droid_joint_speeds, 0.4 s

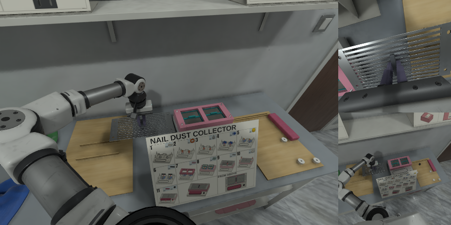R joints -49 103 102 100 79 77 -47, 754 7 130, -1 0 -100, 3 100 0, 11. Torso joints 678. Base. Camera 250 -17 673, 70 -15 -70, -21 -98 0

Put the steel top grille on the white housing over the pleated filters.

[0.50, 0.01, -0.01, -0.17, -0.05, 0.05, -0.35, 1.00, 0.000, 0.000, 0.000, 0.000]
